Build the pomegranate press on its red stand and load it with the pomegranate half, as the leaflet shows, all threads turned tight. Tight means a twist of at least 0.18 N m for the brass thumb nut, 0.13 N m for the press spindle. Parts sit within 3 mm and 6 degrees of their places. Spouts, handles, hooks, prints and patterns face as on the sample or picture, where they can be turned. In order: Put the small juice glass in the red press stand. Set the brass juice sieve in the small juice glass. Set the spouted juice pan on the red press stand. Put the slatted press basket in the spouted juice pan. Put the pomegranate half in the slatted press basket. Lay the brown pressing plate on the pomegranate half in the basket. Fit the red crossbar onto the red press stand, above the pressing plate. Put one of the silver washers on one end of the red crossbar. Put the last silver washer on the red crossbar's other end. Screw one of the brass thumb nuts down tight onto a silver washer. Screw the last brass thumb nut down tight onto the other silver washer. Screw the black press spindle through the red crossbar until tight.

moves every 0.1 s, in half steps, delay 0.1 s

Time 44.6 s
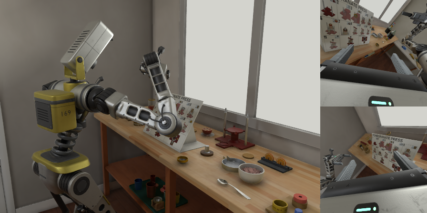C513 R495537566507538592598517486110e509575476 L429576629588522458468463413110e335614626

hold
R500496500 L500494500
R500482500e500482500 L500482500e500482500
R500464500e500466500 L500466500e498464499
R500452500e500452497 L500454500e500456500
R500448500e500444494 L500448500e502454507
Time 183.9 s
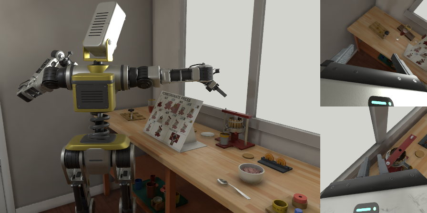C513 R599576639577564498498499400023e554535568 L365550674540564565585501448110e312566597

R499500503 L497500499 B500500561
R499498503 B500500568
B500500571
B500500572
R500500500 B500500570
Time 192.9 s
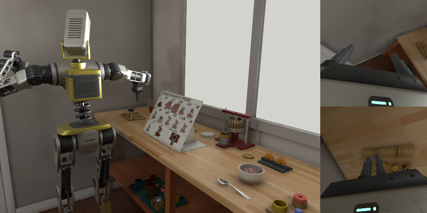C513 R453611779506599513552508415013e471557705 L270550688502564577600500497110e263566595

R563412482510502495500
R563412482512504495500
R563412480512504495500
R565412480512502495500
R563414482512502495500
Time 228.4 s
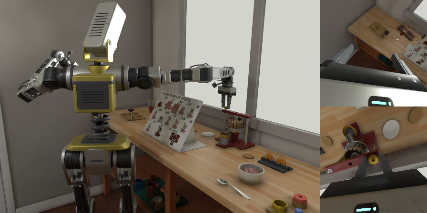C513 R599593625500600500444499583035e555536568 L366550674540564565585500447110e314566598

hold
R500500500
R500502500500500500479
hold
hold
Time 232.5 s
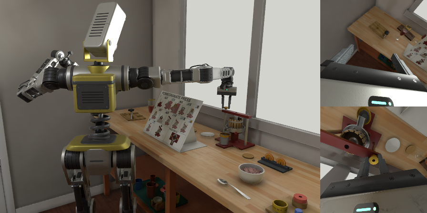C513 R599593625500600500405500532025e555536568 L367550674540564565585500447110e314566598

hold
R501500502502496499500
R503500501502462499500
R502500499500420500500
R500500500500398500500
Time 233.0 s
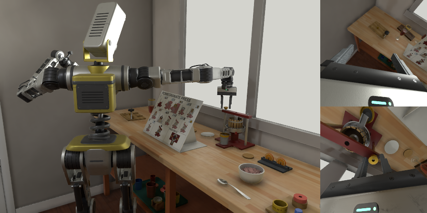C513 R599593625500600500401500512035e555536568 L366550674540564565585500447110e314566598

R500500500500394500500
R500498500502392499500
R500500500502392499500
R500500500499392498500
R500500500499392498500
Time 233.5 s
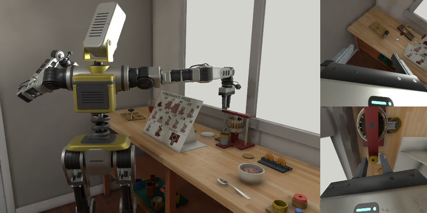C513 R599593625500600501437500422035e555536568 L366550674540564565585500447110e314566598

R500500500500392500500
R500500500500392500500
R500500500500392500500
R500500500500392500500
R500500500500392500500
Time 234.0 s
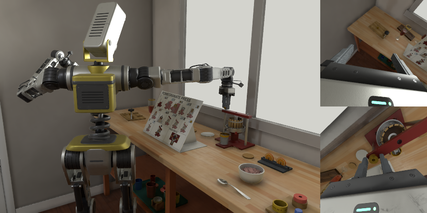C513 R599593625500600500534500406035e555536568 L366550674540564565585500447110e314566598

R500500500502392499500
R500500500502392499500
R502500499499392498500
R500500500500392500500
R500500500500392500500
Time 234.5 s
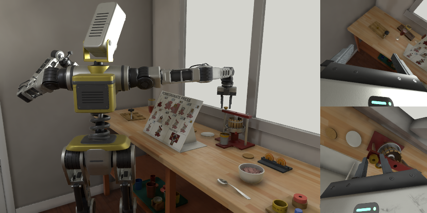C513 R599593625500600500598500481035e555536568 L366550674540564565585500447110e314566598

R500500500500392500500
R500500500500392500500
R500500500500392500500
R500500500502392499500
R500500500502392499500
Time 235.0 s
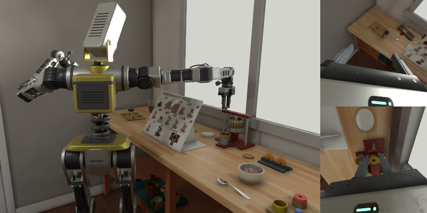C513 R599593625500600500567500574035e555536568 L367550674540564565585500447110e314566598

R500500500500392500500
R500500500500392500500
R500500500500392500500
R500500500499392498500
R498500501499394498500
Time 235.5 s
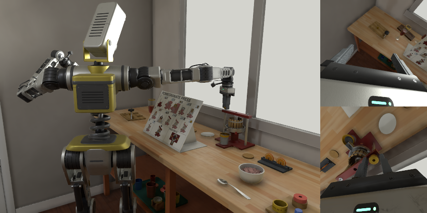C513 R599593625500600500471500596035e555536568 L366550674540564565585500447110e314566598

R500500500500428500500
R500500500500472500500
hold
hold
R500500500500500500479
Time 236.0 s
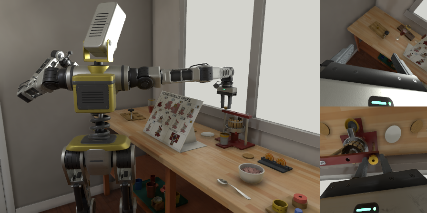C513 R599593625500600500434500575035e555536568 L366550674540564565585500447110e314566598

hold
hold
hold
R500500500500504500500
R500500500501538502500
R500500500501580502500
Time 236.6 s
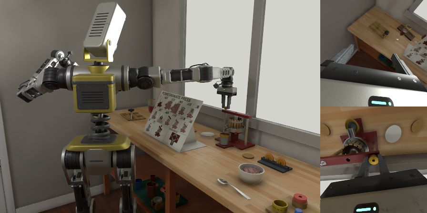C513 R599593625500600500438500578025e555536568 L367550674540564565585500447110e314566598

R501500502500602500500
R500500500501608502500
R500500500501608502500
R500500500501608502500
R500500500500608500500
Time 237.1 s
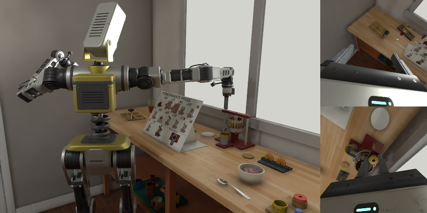C513 R599593625500600500529500596025e555536568 L366550674540564565585500447110e314566598

R500500500500608500500
R500500500500608500500
R499500498500608500500
R499500498500610500500
R499500498500610500500
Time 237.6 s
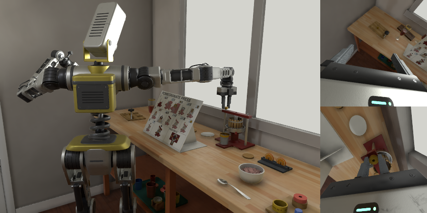C513 R599593625500600500597500525025e555536568 L367550674540564565585500447110e314566598

R499500498500608500500
R499500498500608500500
R499500498500608500500
R497500499500608500500
R497500499500608500500
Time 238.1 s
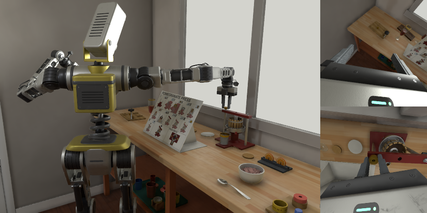C513 R599593625500600500571500429025e555536569 L367550674540564565585500447110e314566598

R497500499500608500500
R497500499500608500500
R497500499500608500500
R497500499500608500500
R497500499500608500500
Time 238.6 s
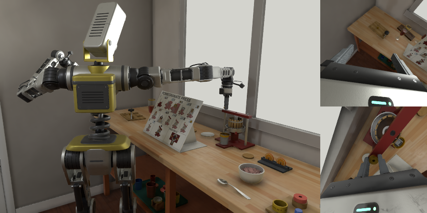C513 R600593625500600500476500403025e555535568 L367550674540564565585500447110e314566598

R498500501500608500500
R496500502501608502500e502508499
R498500501501608502500
R498500501501608502500
R498500501501608502500
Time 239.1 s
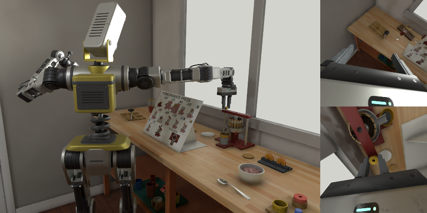C513 R599594625500600500404500470025e555535568 L367550674540564565585500447110e314566598

R498500501501604502500
R498500501501570502500
R499500503500528500500
hold
hold
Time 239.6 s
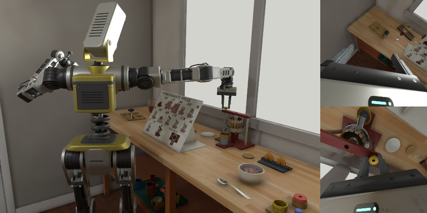C513 R599594625500600500405500532025e555535568 L367550674540564565585500447110e314566598

R498500501501500502510
hold
R500500500500496500500
R502500499500462500500
R502500499500420500500
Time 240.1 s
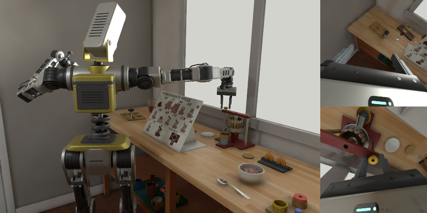C513 R599594625500600500404500528035e555535568 L366550674540564565585500447110e314566598

R500500500502398499500
R500500500501392497500
R500500500499392498500
R500502500500392500500
R500502500500392500500
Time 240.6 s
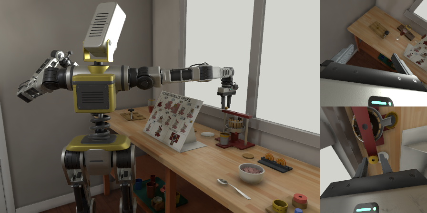C513 R599594625500600500423500436035e555535568 L366550674540564565585500447110e314566598

R500498500499392498500
R500498500500392500500
R500500500500392500500
R500502500500392500500
R500500500500392500500
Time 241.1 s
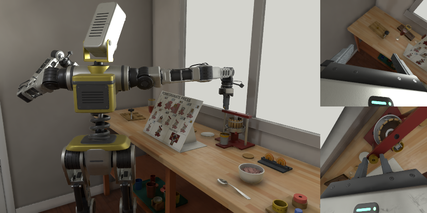C513 R599594625500600500515500401035e555535568 L367550674540564565585500447110e314566598

R500500500502392499500
R500500500502392499500
R500500500499392498500
R500500500500392500500
R500500500500392500500
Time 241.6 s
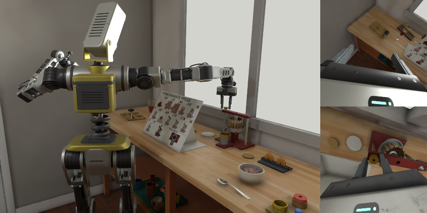C513 R599594625500600500592500462035e555535568 L366550674540564565585500447110e314566598

R500500500500392500500
R500500500500392500500
R500500500500392500500
R500500500500392500500
R500500500500392500500
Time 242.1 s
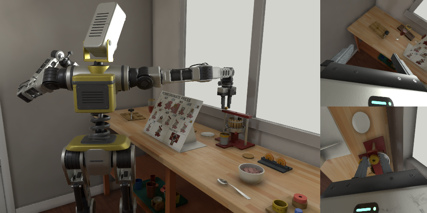C513 R599594625500600500581500559035e555535568 L366550674540564565585500447110e314566598

R500500500502392499500
R500500500502392499500
R500500500499392498500
R500500500499392498500
R500500500500392500500
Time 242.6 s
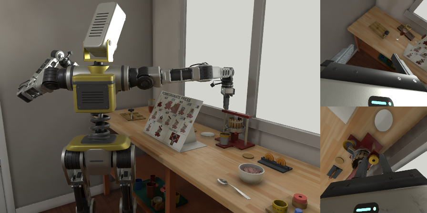C513 R599594625500600500491500600035e555535568 L366550674540564565585500447110e314566598

R500500500500394500500
R500500500500428500500
R500500500500472500500
hold
hold
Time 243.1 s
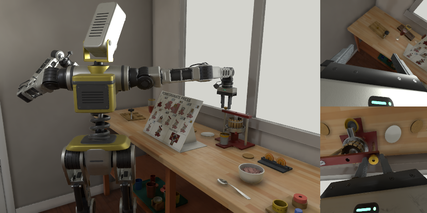C513 R599594625500600501434500575035e555535568 L366550674540564565585500447110e314566598

R500500500500502500480
hold
hold
hold
R500500500500516500500
R500500500500558500500
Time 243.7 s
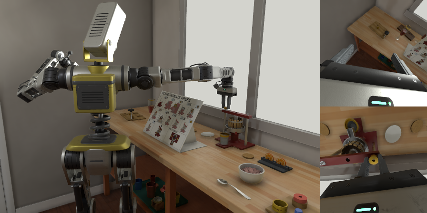C513 R599594625500600500434500575025e555535568 L367550674540564565585500447110e314566598

R500500500500594500500
R500500500500606500500
R500500500501608502500e502508499
R500500500501608502500
R500500500501608502500
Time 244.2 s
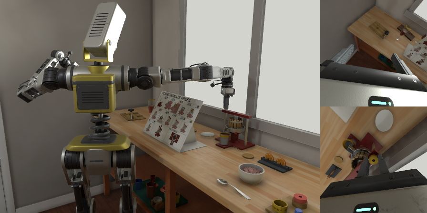C513 R599594625500600500509500600025e555535568 L366550674540564565585500447110e314566598

R500500500501608502500
R500500500501608502500
R500500500501608502500
R500500500501610502500
R499500498501610502500
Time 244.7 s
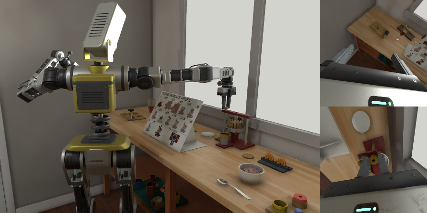C513 R599594625500600500590500544025e555536568 L366550674540564565585500447110e314566598

R499500498501608502500
R499500498501608502500
R497500499501608502500
R497500499501608502500
R497500499503608501500
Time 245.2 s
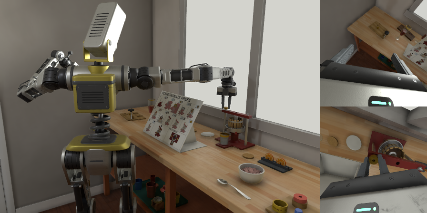C513 R599594625500600500584500445025e555536568 L367550674540564565585500447110e314566598

R497500499503608501500
R497500499501608502500
R497500499501608502500
R497500499501608502500
R497500499501608502500
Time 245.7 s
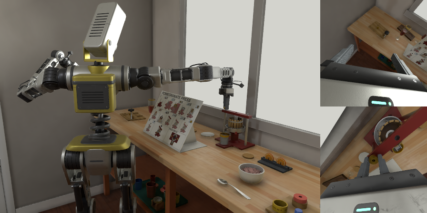C513 R599594625501600500497500400025e555535568 L367550674540564565585500447110e314566598

R498500501501608502500
R498500501501608502500
R498500501503608501500
R498500501503608501500
R498500501503608501500
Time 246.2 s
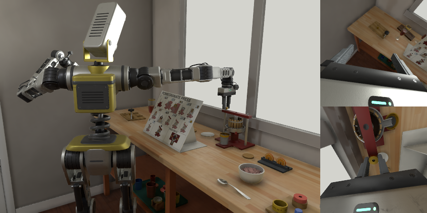C513 R599594625500600500413500451025e555535568 L367550674540564565585500447110e314566598

R498502501503608501500e503506496
R498500501500592500500
R498500501500550500500
hold
hold
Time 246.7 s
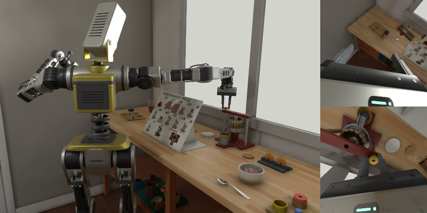C513 R599594625500600500405500532025e555536568 L367550674540564565585500447110e314566598

hold
R498500501500500500510
hold
hold
hold
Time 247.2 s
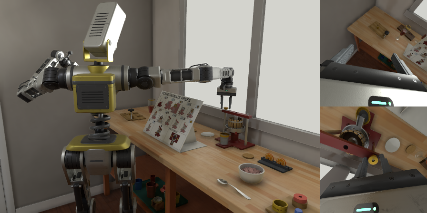C513 R599594625500600500406500533035e555536568 L366550674540564565585500447110e314566598

R502500499500482500500
R502500499500440500500
R500500500500406500500
R500500500502394499500
R500500500502392499500
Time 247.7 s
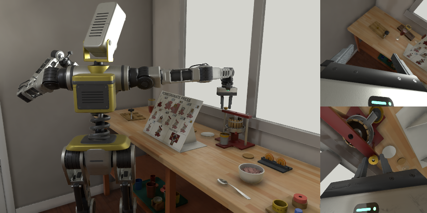C513 R599594625500600500401500483035e555536568 L366550674540564565585500447110e314566598

R500500500500392500500
R499500503500392500500
R500500500500392500500
R500500500499392498500
R500500500499392498500
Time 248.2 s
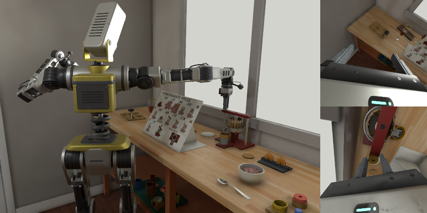C513 R599594625500600500464500407035e555536568 L366550674540564565585500447110e314566598

R500502500500392500500
R500500500500392500500
R500500500500392500500
R500500500500392500500
R500500500502392499500
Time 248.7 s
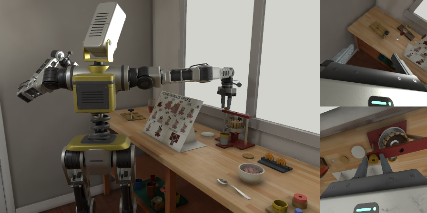C513 R599594625500600500561500421035e555536568 L366550674540564565585500447110e314566598

R500500500502392499500
R500500500500392500500
R500500500500392500500
R500500500500392500500
R500500500499392498500
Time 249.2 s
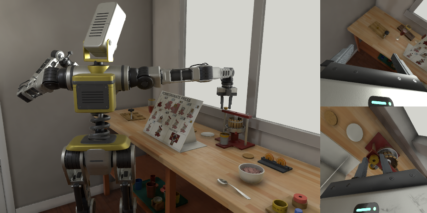C513 R599594625500600500599500511035e555535568 L367550674540564565585500447110e314566598

R500500500500392500500
R500500500500392500500
R500500500500392500500
R500500500500392500500
R500500500500392500500
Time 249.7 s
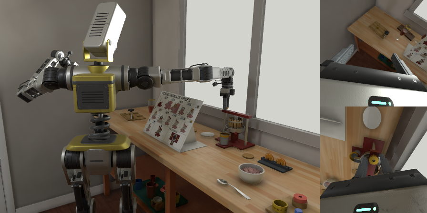C513 R599594625500600500541500591035e555535568 L366550674540564565585500447110e314566598

R500500500500392500500
R500500500500392500500
R500500500500392500500
R500500500500408500500
R500500500500450500500
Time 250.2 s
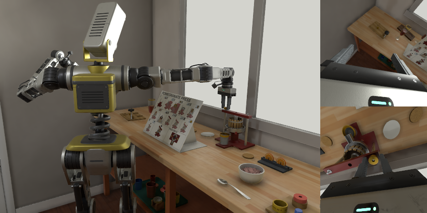C513 R599594625500600500445500583035e555536568 L366550674540564565585500447110e314566598

hold
hold
R500500500500500500480
hold
hold
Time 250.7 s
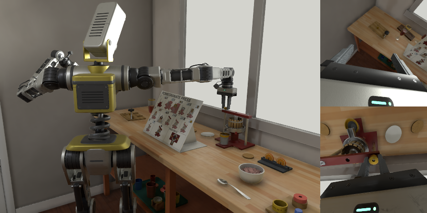C513 R599594625500600500434500575025e555536568 L367550674540564565585500447110e314566598

hold
R500500500502504499500
R500500500502538499500
R500500500500580500500
R500500500500602500500
R500500500500608500500
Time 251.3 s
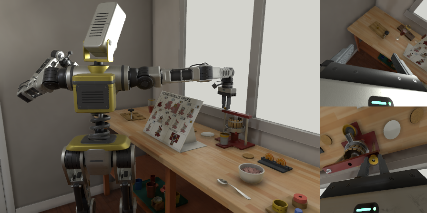C513 R599594625500600500459500591025e555535568 L367550674540564565585500447110e314566598

R500500500501608502500
R500500500501608502500
R500500500500608500500
R500500500500608500500
R500500500501608502500
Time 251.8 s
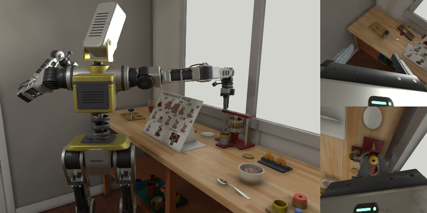C513 R599594625500600500557500582025e555535568 L367550674540564565585500447110e314566598

R500500500501608502500e499502498
R500500500500610500500
R499500498500610500500
R499500498500608500500
R499500498500608500500
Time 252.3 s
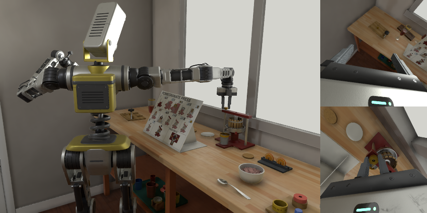C513 R599594625500600500600500493025e555535569 L367550674540564565585500447110e314566598

R497500499500608500500
R497500499500608500500
R497500499500608500500
R497500499500608500500e501504497
R497500499500608500500
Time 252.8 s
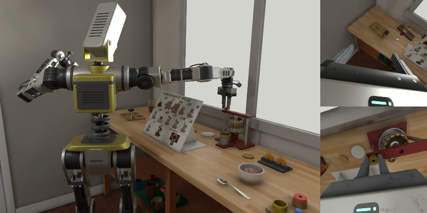C513 R599594625500600500546500411025e555535568 L367550674540564565585500447110e314566598

R497500499500608500500
R497500499500608500500
R497500499500608500500
R498500501500608500500
R498500501500608500500
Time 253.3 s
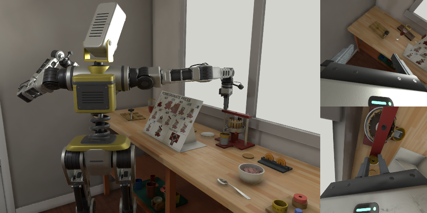C513 R599594625500600500448500415025e555535568 L367550674540564565585500447110e314566598

R498500501501608502500
R498500501501608502500
R498500501501610502500
R498500501501610502500
R500500500500578500500
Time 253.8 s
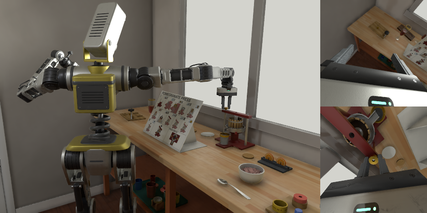C513 R599594625500600500400500498026e555535568 L367550674540564565585500447110e314566598

R500500500500478500500
hold
hold
hold
hold
R500500500500496500510
